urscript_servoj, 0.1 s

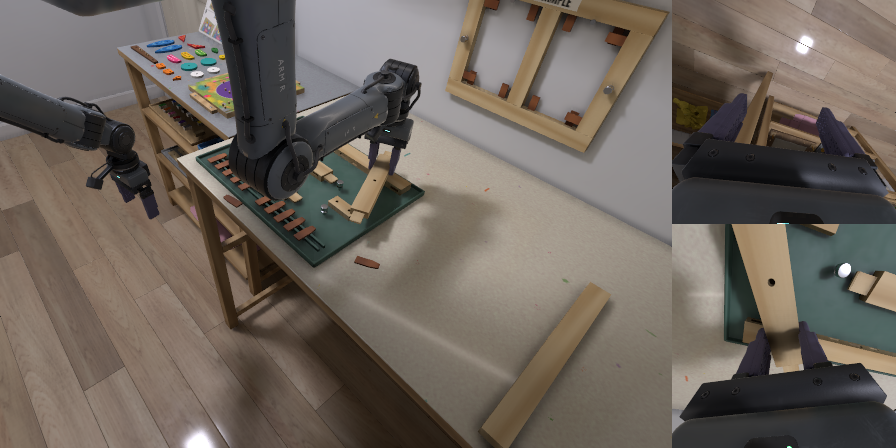R joints -4 -2 4 99 -11 -95 -8, 409 -245 867, 0 1 -100, -25 97 1, 39. L joints -47 -9 12 97 -4 -49 -12, 61 269 694, 0 0 -100, 0 100 0, 94. Torso joints 570. Base. Camera -285 -567 1395, 61 38 -69, 58 -81 6
servoj([-0.0697, -0.0316, 0.0632, 1.7365, -0.1882, -1.6666, -0.1344]) # right
rq_move(149) # right
servoj([-0.8172, -0.1629, 0.2108, 1.6936, -0.0685, -0.8635, -0.2097]) # left
rq_move(0) # left
set_torso([0.570])
set_base([0.000, 0.000, 0.0000])

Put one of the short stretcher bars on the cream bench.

servoj([-0.0704, -0.0298, 0.1648, 1.7400, -0.1288, -1.6728, -0.0942]) # right
rq_move(180) # right
servoj([-0.8167, -0.1626, 0.2104, 1.6936, -0.0676, -0.8640, -0.2100]) # left
